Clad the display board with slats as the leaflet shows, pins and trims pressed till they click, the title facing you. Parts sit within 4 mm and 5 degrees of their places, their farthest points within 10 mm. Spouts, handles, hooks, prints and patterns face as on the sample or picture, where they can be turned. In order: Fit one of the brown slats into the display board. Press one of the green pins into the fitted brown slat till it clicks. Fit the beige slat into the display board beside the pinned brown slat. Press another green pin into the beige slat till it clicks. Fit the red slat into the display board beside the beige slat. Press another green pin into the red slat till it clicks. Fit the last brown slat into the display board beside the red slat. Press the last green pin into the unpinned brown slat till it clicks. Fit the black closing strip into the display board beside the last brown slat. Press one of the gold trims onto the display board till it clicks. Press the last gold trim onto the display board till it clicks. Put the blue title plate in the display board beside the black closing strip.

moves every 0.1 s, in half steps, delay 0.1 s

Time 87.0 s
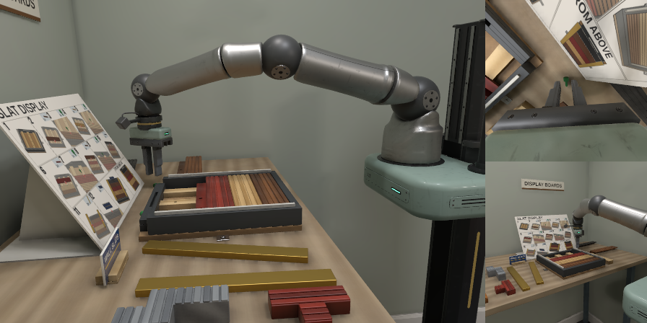C514 R438565489500600500412500547021e523490464

hold
hold
hold
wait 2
R498522498500502500500
R498542498
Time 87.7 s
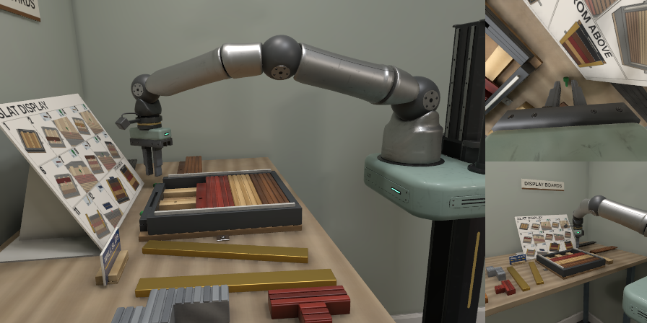C514 R438566489500600500412500548021e523490463

R498544498500502500500
R500532500
R500518500
hold
hold
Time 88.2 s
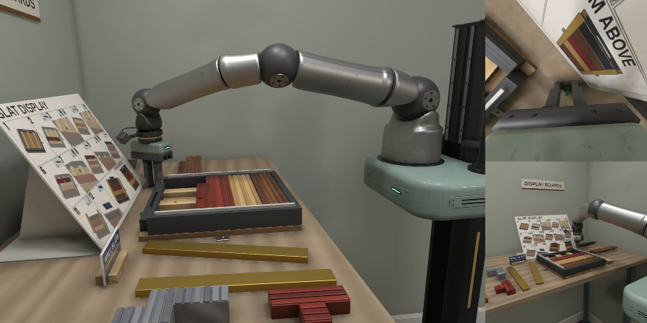C514 R437574488500600500413500549021e522495463

R500498500500500500479
hold
R500500500
hold
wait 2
R500484500494500504500
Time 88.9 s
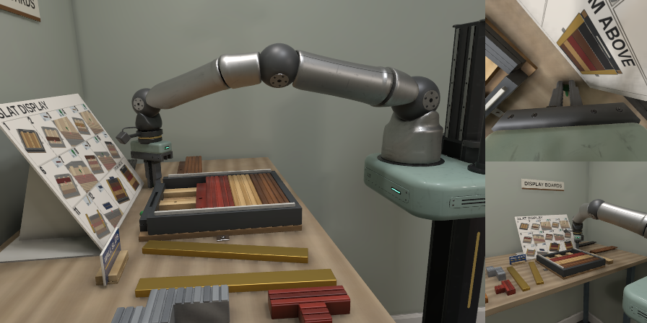C514 R437574488500600500413500549012e522495463

R502468500486498505500e506472506
R506460500478496509500
R510462501471494511500
R520462503467494512500
R526468503465494512500
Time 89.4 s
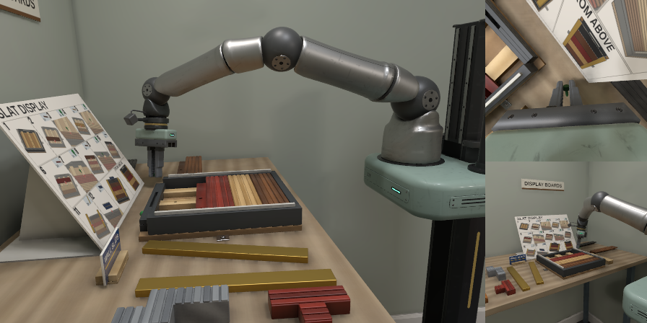C514 R439565488493598481411502546012e524486466

R532474502465492512500
R536480502467492512500
R540484502467494512500
R542490502467494512500
R542494502465494512500
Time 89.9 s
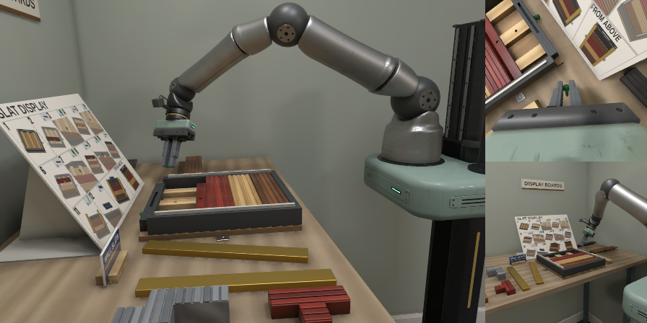C514 R449559489483585451408505539012e529471476

R542494502465492512500e508486542
R544496502467492512500
R544498502467494512500
R542500504467494512500
R542500502465492512500
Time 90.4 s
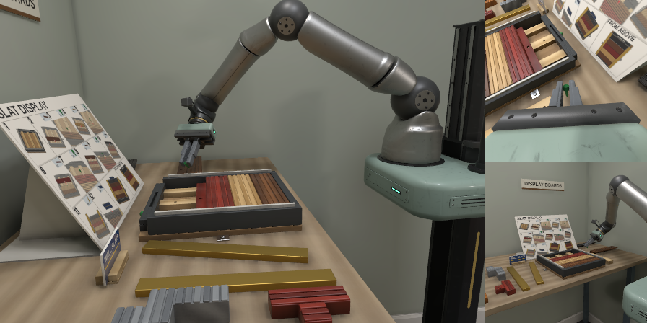C514 R461558489478563425405505532012e531467489

R542502502465492512500
R542502502467494512500
R542506502467494512500
R538508502469494512500
R528510503476494509500
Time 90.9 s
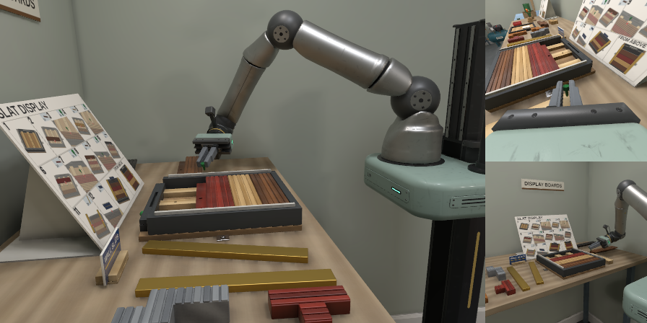C514 R472559490477533409403502525012e530471502

R518508501484496505500
R508506500492498504500
hold
R500502500
Re496504494
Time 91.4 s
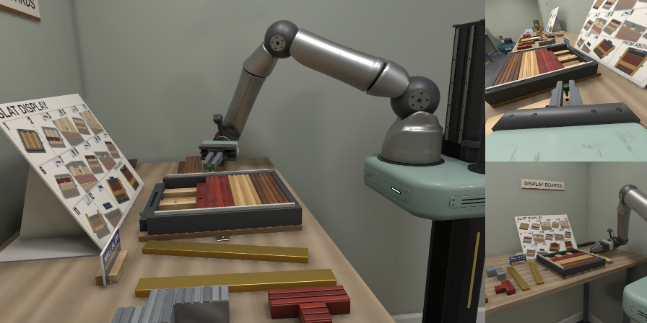C514 R476561490478522405403500522012e529476508

hold
hold
hold
R500506498498500500500
R502512498498500498500
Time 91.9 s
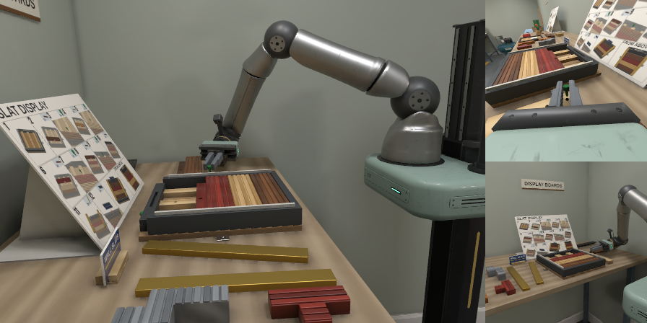C514 R476561490478522405403500522012e529477507

R502520500
R502524504
R500516504
hold
hold
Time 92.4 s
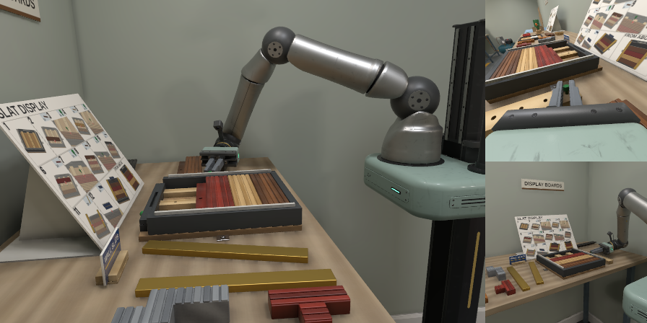C514 R476565491479522405403501522012e527480508

R500502500510496499509
R502504500518494497500
R502502502526492495500
R502502504532490494509
R502502504536488494500
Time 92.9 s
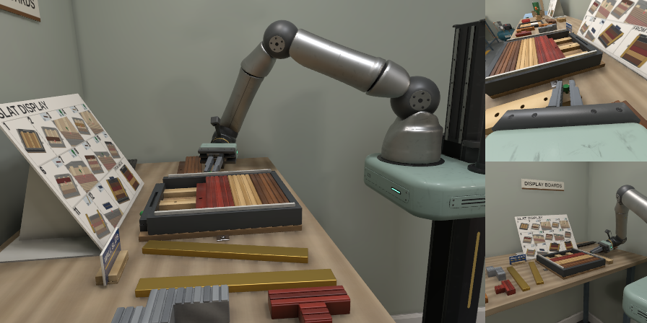C514 R476566491484537408402501517013e528477504

R502502502536490496509
R500502502536490496500e507474448
R500502500536488496500
R500502500534488498500
R502502500534490498500
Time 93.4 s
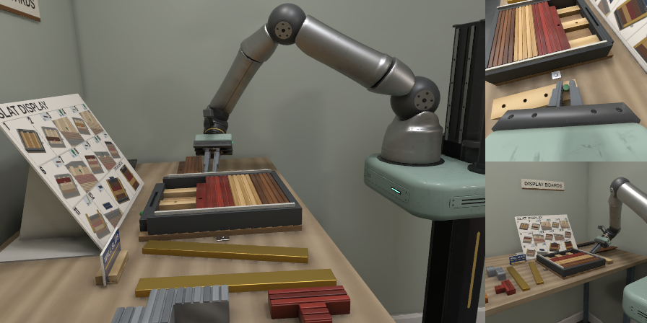C514 R476567491495567426400500507013e530469491

R500502500536490498500
R500502500536488500500
R500502502536490500500
R502504502536490500500
R500504502534490502500e515492441
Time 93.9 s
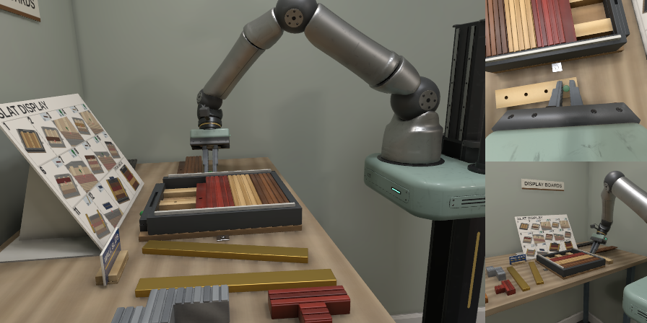C514 R477567492502588452400501497013e534463477

R500502504532490504500
R500502506528492501500
R500502506520494501500
R500502508510496501500
R499502512
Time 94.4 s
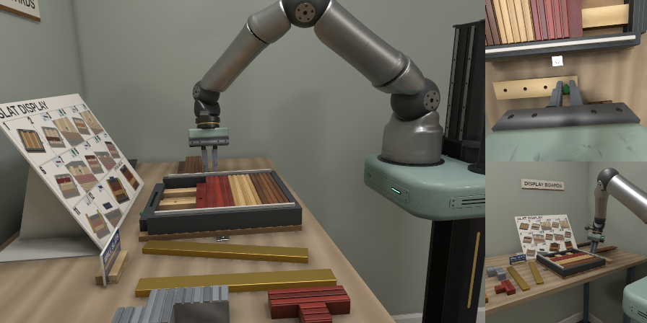C514 R477568492503597475401500489013e537462465

hold
hold
hold
R500500504500500500490
hold
hold
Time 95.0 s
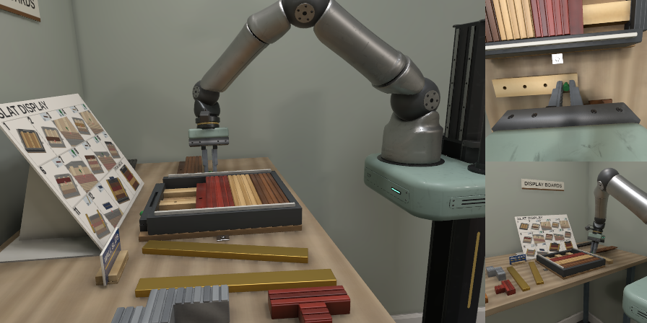C514 R477568493503597475401500489012e537462465

hold
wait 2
R500480504502498500500
R500460502502494502500
R500452496502484502500
R499456488502474502500
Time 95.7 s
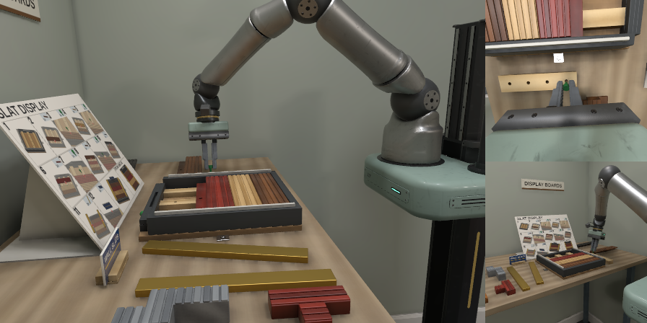C514 R477562494503597477401500485012e539460465

R499462478502468504500
R500466468504466506500
R498474460504464504500
R496480456504464504500
R496486454504466504500e515492475
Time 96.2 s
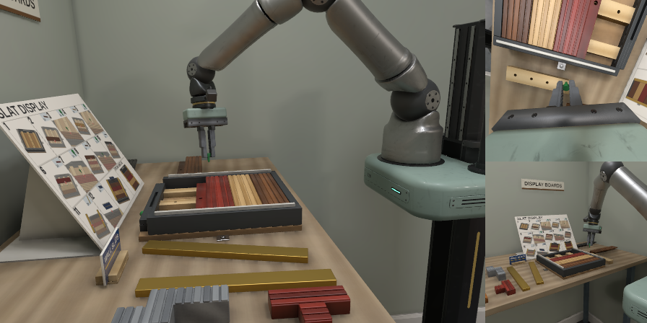C514 R476553486506598481411497455012e545454462

R499490452504466504500e515494475
R499494452504466504500e515494479
R499496452504466506500e515494481
R499496452504466506500e513496481
R499498452504464504500
